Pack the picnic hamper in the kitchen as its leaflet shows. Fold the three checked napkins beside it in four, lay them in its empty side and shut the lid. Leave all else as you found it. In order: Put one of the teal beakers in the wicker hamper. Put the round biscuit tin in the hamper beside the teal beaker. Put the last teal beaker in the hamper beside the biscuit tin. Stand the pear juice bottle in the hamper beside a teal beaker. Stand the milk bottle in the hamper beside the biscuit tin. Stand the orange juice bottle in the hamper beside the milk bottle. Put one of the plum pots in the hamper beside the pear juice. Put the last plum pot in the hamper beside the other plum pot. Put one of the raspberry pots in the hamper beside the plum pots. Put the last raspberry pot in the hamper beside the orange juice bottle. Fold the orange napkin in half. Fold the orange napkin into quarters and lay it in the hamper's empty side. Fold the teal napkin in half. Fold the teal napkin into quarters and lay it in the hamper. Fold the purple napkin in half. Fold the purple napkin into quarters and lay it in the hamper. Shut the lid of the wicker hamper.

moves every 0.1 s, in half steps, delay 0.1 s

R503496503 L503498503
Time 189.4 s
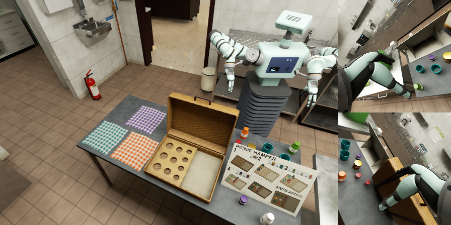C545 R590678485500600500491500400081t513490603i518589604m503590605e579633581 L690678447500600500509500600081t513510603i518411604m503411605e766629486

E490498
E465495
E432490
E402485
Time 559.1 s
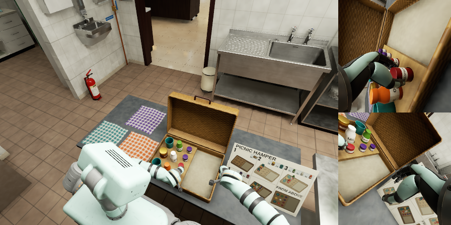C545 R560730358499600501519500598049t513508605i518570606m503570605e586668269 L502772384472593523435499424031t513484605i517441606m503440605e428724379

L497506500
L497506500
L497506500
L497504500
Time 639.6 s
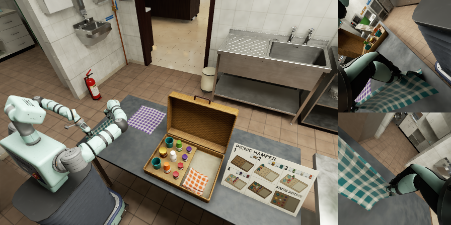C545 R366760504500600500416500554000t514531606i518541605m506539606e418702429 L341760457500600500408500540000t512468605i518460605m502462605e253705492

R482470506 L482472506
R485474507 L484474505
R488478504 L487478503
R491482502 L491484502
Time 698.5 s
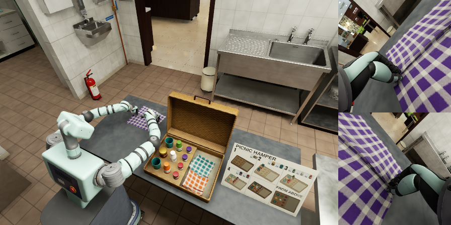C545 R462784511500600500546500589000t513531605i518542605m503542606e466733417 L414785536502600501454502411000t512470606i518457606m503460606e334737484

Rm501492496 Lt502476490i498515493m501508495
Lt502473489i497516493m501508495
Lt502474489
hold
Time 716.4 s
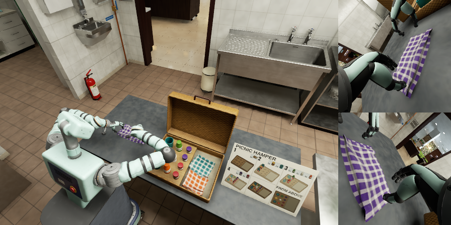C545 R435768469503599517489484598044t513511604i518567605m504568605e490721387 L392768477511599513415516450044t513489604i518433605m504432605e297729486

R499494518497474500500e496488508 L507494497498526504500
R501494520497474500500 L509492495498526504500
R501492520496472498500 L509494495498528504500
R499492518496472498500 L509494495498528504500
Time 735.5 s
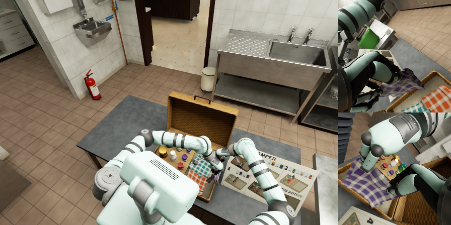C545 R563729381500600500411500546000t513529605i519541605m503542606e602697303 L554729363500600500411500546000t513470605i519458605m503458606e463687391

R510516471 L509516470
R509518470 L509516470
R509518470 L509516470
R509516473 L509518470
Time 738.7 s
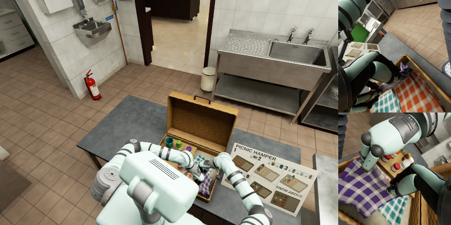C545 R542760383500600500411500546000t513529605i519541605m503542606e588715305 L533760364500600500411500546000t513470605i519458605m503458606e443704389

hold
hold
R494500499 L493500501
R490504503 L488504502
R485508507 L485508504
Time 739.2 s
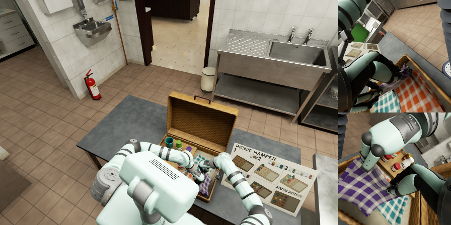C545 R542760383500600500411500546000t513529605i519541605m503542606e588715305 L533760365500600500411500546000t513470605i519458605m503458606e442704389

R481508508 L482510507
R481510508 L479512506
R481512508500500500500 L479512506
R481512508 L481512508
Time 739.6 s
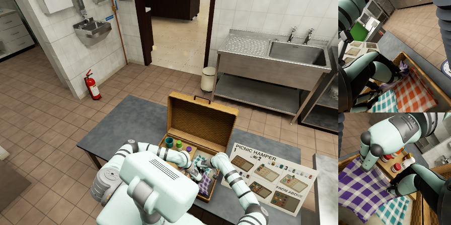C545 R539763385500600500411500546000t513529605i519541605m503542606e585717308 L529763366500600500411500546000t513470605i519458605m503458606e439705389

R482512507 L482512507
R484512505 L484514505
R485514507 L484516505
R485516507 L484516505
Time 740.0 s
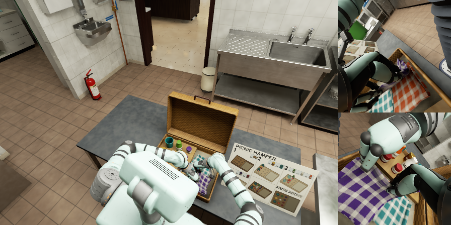C545 R535766386500600500411500546000t513529605i519541605m503542606e581718310 L526766368500600500411500546000t513470605i519458605m503458606e435707388

R487516506 L485516504
R487516506 L487516506
R487516506 L487518506
R488518504 L488518504
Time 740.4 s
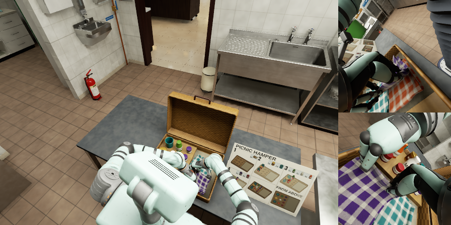C545 R532771388500600500411500546000t513529605i519541605m503542606e577719312 L522771370500600500411500546000t513470605i519458605m503458606e433708387

R490518503 L490518503
R491518502 L490520503
R491520502 L490520503
R493518501 L491516502500500500500
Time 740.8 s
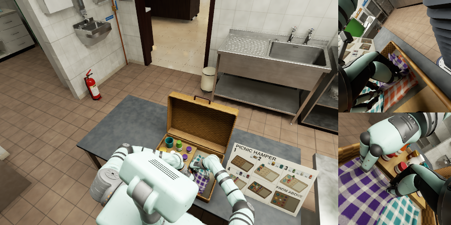C545 R529775389500600500411500546000t513529605i519541605m503542606e574721313 L520775371500600500411500546000t513470605i519458605m503458606e431710386

R493512501 L494512499
R496508501 L496508498
R497504500 L497504500
L499502498
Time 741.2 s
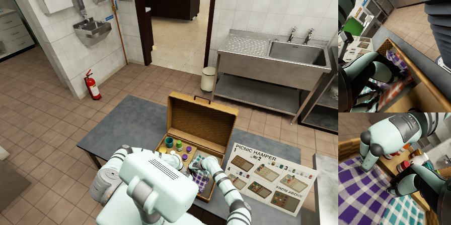C545 R528779390500600500411500546000t513529605i519541605m503542606e571722314 L519779372500600500411500546000t513470605i519458605m503458606e430712385

hold
hold
hold
hold
hold
R502496499
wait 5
Rt502519493i498491496m501497498 Lt502482493i497510495m501504497
Rt500506497i499506500m500507499 Lt501496497i499497499m500494499
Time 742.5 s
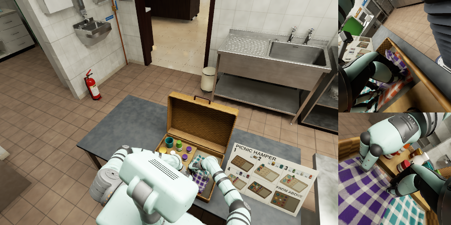C545 R528780390500600500411500546000t513529605i519541605m503542606e571722314 L519780372500600500411500546000t513470605i519458605m503458606e430712385

Rt500495499i500513500m500512500 Lt500506499i500487500m500486500
Rt500492499i499516500m500512499 Lt501510500i501484501m500487500
Rt500490500m500511500 Lt500511501i500486500m500490500
Rt500495500i500506500m500505500 L499496498t500506501i500494500m500496500
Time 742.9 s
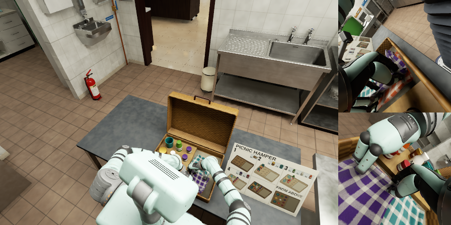C545 R528780390500600500411500546012t513527604i518551605m503552605e571722314 L519780372500600500411500546013t513473604i518448605m503447605e430712385

Ri500501500 Lt500502500i500500499
hold
Ri500499500 Lt500499500
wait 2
R499490498 L499488498
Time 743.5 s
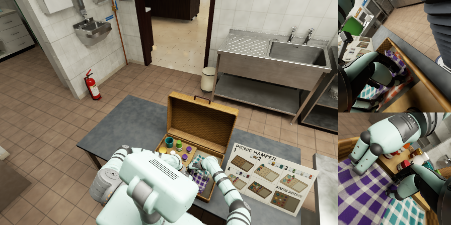C545 R528780390500600500411500546022t513522604i518557605m503557605e571722314 L518779372500600500411500546023t513478605i518443605m503443605e430712385

R497480500 L497478500
R497470500 L497470500
R497462500 L497464500
R500460497 L499458498
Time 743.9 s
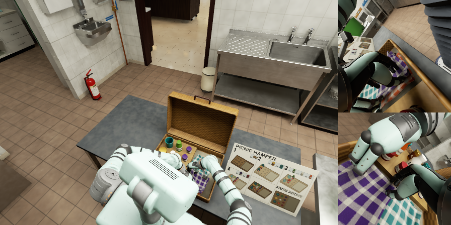C545 R527776391500600500411500546022t513522604i518557605m503557605e572721314 L518776372500600500411500545022t513478605i518443605m503443605e429710386

R502460496 L500458497
R503460498 L502458496
R505460496 L502458496
R505460493 L500460497500498500500
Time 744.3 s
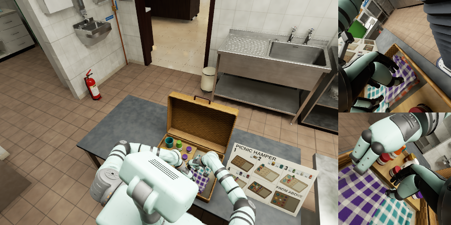C545 R528768390500600500411500546022t513522604i518557605m503557605e576718314 L518767372500600500411500545022t513478605i518443605m503443605e428705389

R507460492498502501500 L500460500499496498500
R510464490498508501500 L495462504500490497500
R517468486500512500500 L489466509502482493500
R519472482500516500500e522500480 L486468511503478490500
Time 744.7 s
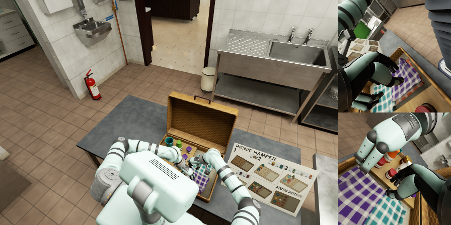C545 R530759389500600500412500548022t513522604i518557605m503557605e580715313 L518759373501600500409501542022t513478605i518443605m503443605e426701391

R519472479500520500500e521502475 L486468511503476490500
R522472480500522500500 L484470512504474492500
R522474480500522500500 L484470512504474492500
R522474480500522500500 L484470512503474490500
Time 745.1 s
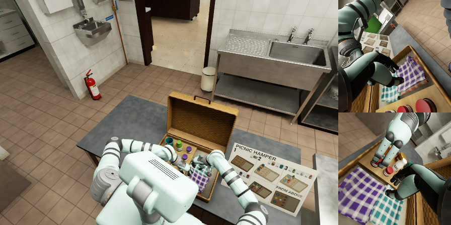C545 R533754386500600500419500559022t513522604i518557605m503557605e586715308 L515753376507600503404506527022t513478605i518443605m503443605e418700390

R522474480498522501500 L484470512503474490500
R522474480498522501500 L484470512504474492500
R522474480500522500500 L484470512504474492500
R522474480499522498500 L486470511503474490500
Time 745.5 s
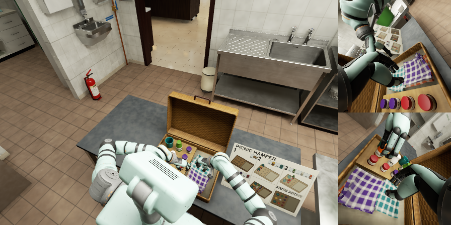C545 R539748381500600500432500573022t513522604i518557605m503557605e591714302 L512746379513599508401513504022t513478605i518443605m503443605e410700387

R521474481499520498500 L486470511504476492500
R518476483500518500500 L489474512502480493500
R516480485500516500500 L490478510502482493500
R511486488500510500500 L492484506502486496500
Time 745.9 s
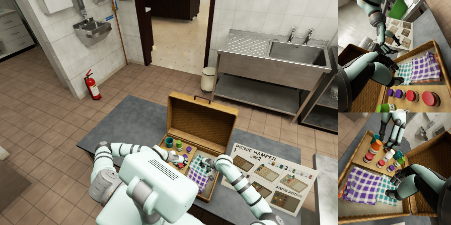C545 R544743377500600500445500583022t513522604i518557605m503557605e596712298 L509740383518598512403520487022t513478605i518443605m503443605e405702384

R507490492500506500500 L494488502503492498500
L497494500502496499500
R500496497
R500496497500500500500
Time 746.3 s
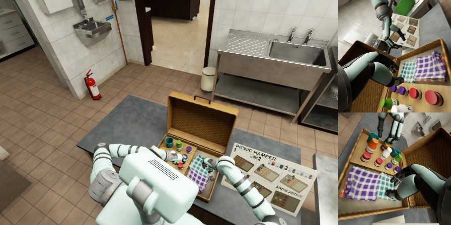C545 R546741376500600500450500586022t513522604i518557605m503557605e597711296 L508737384519597515405522480022t513478605i518443605m503443605e404703383

hold
R499498498
R496504495500496500500
R493512491500490500500
R489520486500486500500
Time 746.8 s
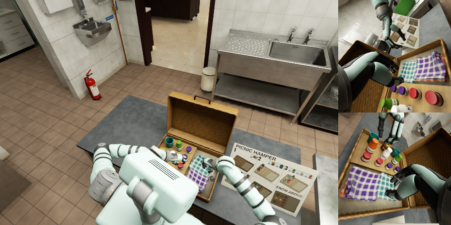C545 R546742376500600500449500586022t513522604i518557605m503557605e597711296 L508738384519597515405522480022t513478605i518443605m503443605e404703383

R486526483500482500500
R485530481500482500500
R483528482500482500500
R483528482500480500500
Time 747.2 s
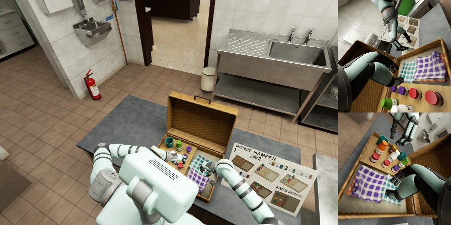C545 R543748373500600500438500579022t513522604i518557605m503557605e596714294 L508738384519597515405522480022t513478605i518443605m503443605e404703383

R486530483500480500500
R486528483500480500500
R485528481501482502500
R485530481500482500500e488518492
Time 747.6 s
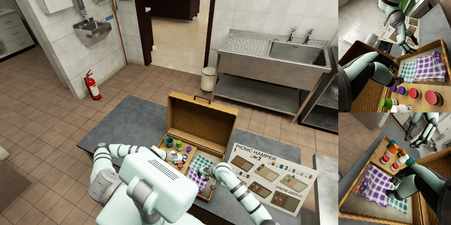C545 R539755369500600500427500568022t513522604i518557605m503557605e595716292 L508738384519597515405522480022t513478605i518443605m503443605e404703383

R486528483500482500500
R486528486500486500500
R486530488500490500500
R488532492500494500500
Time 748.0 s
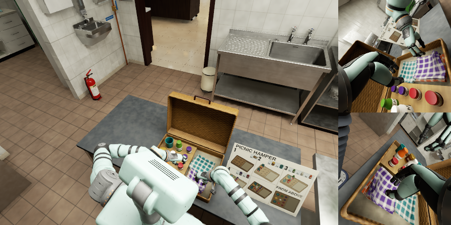C545 R536762366500600500419500558022t513522604i518557605m503557605e592720291 L508737384519597515405522480022t513478605i518443605m503443605e404703383

R489532493
R492530493
R493522495
R495516497
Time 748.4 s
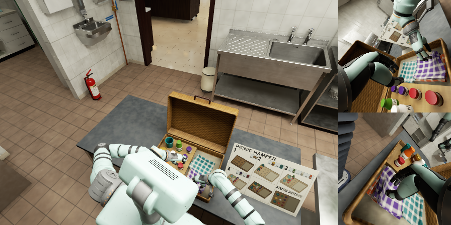C545 R534770365500600500417500556022t513522604i518557605m503557605e589723290 L508738384519597515405522480022t513478605i518443605m503443605e404703383

R496512498
R498512497
R500516497
R500518497
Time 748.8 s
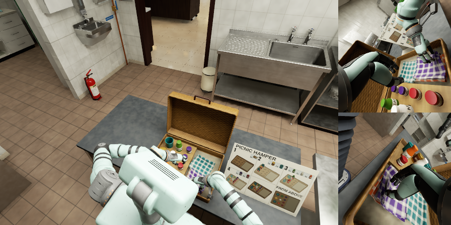C545 R533774364500600500417500556022t513522604i518557605m503557605e588725289 L508738384519597515405522480022t513478605i518443605m503443605e404703383

R499516498
R499514498
R500514497
R500510497
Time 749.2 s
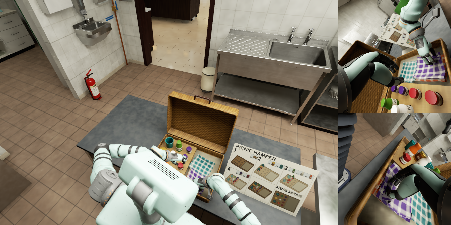C545 R533777364500600500417500556022t513522604i518557605m503557605e586726289 L508737384519597515405522480022t513478605i518443605m503443605e404703383

R500506500
R500504500
Rt500500501
R500498497
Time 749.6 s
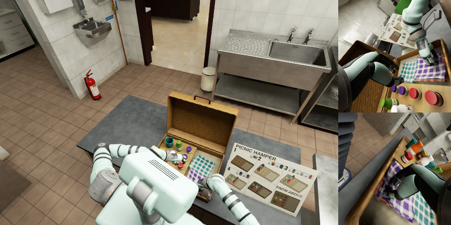C545 R533780364500600500417500556022t513522604i518557605m503557605e585727289 L508737384519597515405522480022t513478605i518443605m503443605e404703383

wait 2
R500498497
R500500497t499500500
R500502497
R499502498
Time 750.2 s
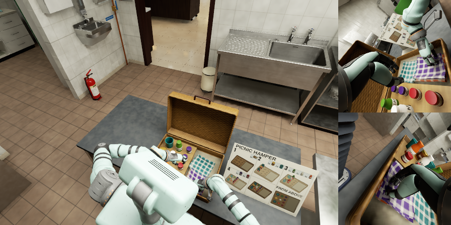C545 R533780364500600500417500556022t513522605i518556605m503557605e585727288 L508738384519597515405522480022t513478605i518443605m503443605e404703383

Rt500500499
hold
hold
hold
R500488497
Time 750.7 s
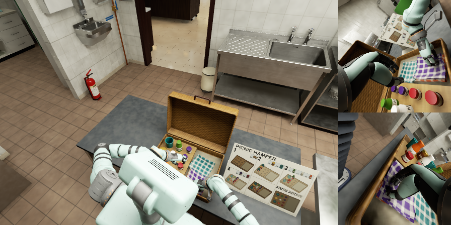C545 R533781364500600500417500556022t512522604i518556605m503557605e585727288 L508738384519597515405522480022t513478605i518443605m503443605e404703383

R500478497
R500470497
R502464499
R501464502503504500500e506496498
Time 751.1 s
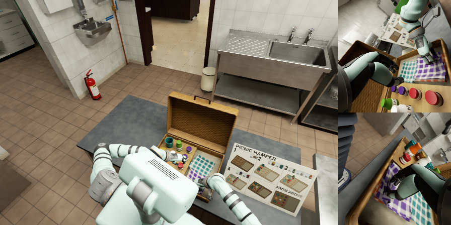C545 R533776364500600500417500556022t512522604i518556605m503557605e587726289 L508738384519597515405522480022t513478605i518443605m503443605e404703383

R502470503504510502500
R507478505504516502500
R512486508503522500500
R513490510503526500500
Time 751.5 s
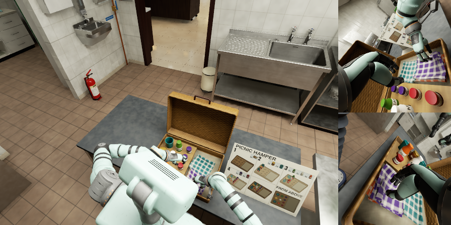C545 R535771366499600502423498564022t512522604i518556605m503557605e588725287 L508737384519597515405522480022t513478605i518443605m503443605e404703383

R513490510506528501500
R513490510506528501500
R513490510506526501500
R514490512506526501500
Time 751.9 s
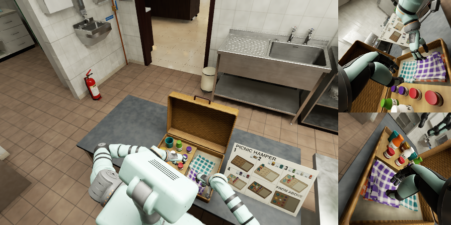C545 R538769368500600506438495578022t512522604i518556605m503557605e587727284 L508738384519597515405522480022t513478605i518443605m503443605e404703383

R512492511506528501500
R512490511506528501500
R513490510506528501500
R513492510506528501500
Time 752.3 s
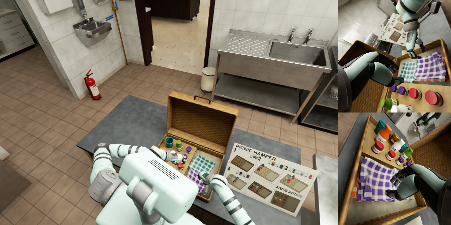C545 R541767371500600509456492589022t512522604i518556605m503557605e583731281 L508738384519597515405522480022t513478605i518443605m503443605e404703383

R512492511506526501500
R512494516507526499500
R515498519507528499500
R517502525506528501500
